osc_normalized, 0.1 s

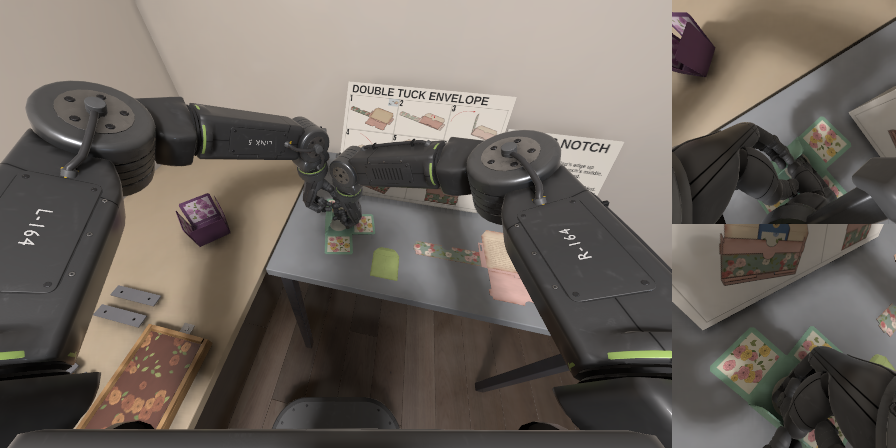R 587 0 7, 5 61 -79, 2 -79 -61, 0, tips 18 38 67, 15 36 103, 5 36 62, -8 33 56, -19 32 50. L 580 10 78, 3 -68 -73, -5 -73 68, 18, tips 11 -25 104, 20 -54 106, 6 -57 106, -8 -34 56, -18 -33 50. Base. Head 0 50. Camera 131 1 534, 64 0 -77, 0 -100 0

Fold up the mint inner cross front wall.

[0.000, -0.001, 0.030, 0.000, 0.000, 0.000, 1.00, 0.000, 0.000, 0.000, 0.006, -0.015, -0.005, 0.000, 0.000, 0.000, 0.000, 0.000, 0.000, 0.000, 0.000, 0.000, 0.003, 0.032, 0.040, 0.017, 0.001, 0.000, 0.58, 0.000, 0.000, 0.000, 0.000, 0.000, 0.000, 0.000, 0.000, 0.000, 0.000, 0.000, 0.000, 0.000, 0.000, 0.000, 0.000, 0.000, 0.000, 0.000, 0.000]
